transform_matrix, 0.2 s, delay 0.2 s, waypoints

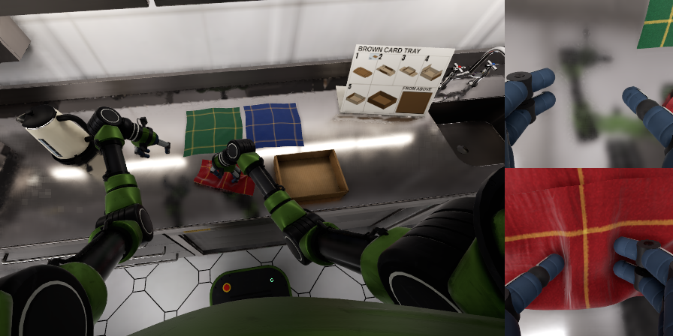R 538 34 18, 0 0 -100, -31 -95 0, 44, tips 0 -31 146, 12 30 147, -12 29 147. L 640 293 113, 14 -1 -99, -4 -100 1, 60, tips 0 39 146, 12 -38 146, -12 -38 147. Base. Camera 99 -8 873, 48 -7 -88, -15 -99 0
right matrix: 0.951 -0.308 0.000 0.538 -0.308 -0.951 -0.003 0.034 0.001 0.003 -1.000 0.018; gripper: 0.044; thumb: 0.000 -0.031 0.146; index: 0.012 0.030 0.147; middle: -0.012 0.029 0.147
left matrix: 0.990 -0.036 0.135 0.640 -0.035 -0.999 -0.011 0.293 0.135 0.006 -0.991 0.113; gripper: 0.060; thumb: 0.000 0.039 0.146; index: 0.012 -0.038 0.146; middle: -0.012 -0.038 0.147
base: 0.000 0.000 0.000

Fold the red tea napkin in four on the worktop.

right matrix: 0.952 -0.308 -0.004 0.537 -0.308 -0.951 -0.008 0.033 -0.002 0.009 -1.000 0.014; gripper: 0.029; thumb: 0.000 -0.024 0.146; index: 0.012 0.022 0.147; middle: -0.012 0.022 0.147
left matrix: 0.992 -0.035 0.122 0.640 -0.035 -0.999 -0.006 0.292 0.122 0.001 -0.993 0.112; thumb: 0.000 0.040 0.146
